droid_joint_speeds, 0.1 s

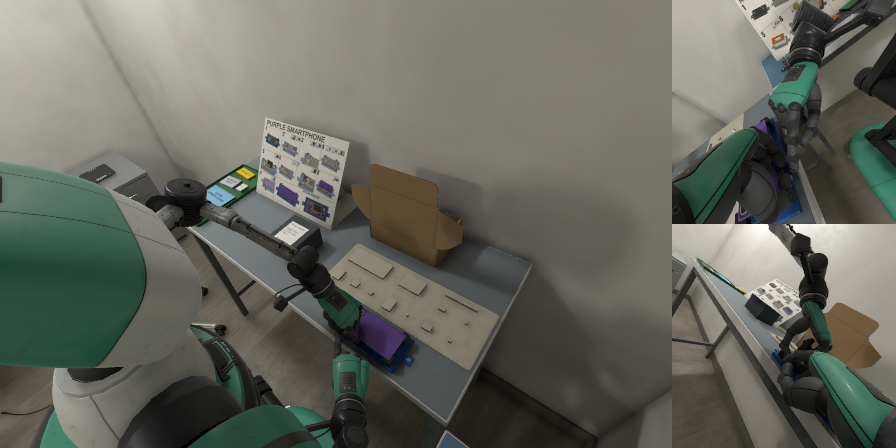R joints -5 56 -52 131 145 21 -117, 297 -33 -6, 36 35 -87, 62 60 50, 0, tips 33 78 95, 29 109 122, 6 40 64, -9 38 59, -22 37 54. L joints 80 47 -105 117 80 -36 -16, 345 15 19, -3 -1 -100, -10 99 -1, 3, tips 18 -33 106, 19 -58 108, 7 -44 65, -10 -41 59, -21 -41 53. Torso joints 269. Base. Camera 124 -321 760, 45 58 -67, 70 -70 -14

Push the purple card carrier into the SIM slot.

[0.00, 0.00, 0.00, 0.00, 0.00, 0.00, 0.00, 1.00, 0.000, 0.000, 0.000, 0.000, 0.000, 0.000, 0.000, 0.000, 0.000, 0.000, 0.000, 0.000, 0.000, 0.000, 0.000, 0.00, 0.00, 0.00, 0.00, 0.00, 0.00, 0.00, 0.99, 0.000, 0.000, 0.000, 0.000, 0.000, 0.000, 0.000, 0.000, 0.000, 0.000, 0.000, 0.000, 0.000, 0.000, 0.000, 0.000, 0.000, 0.000, 0.00]
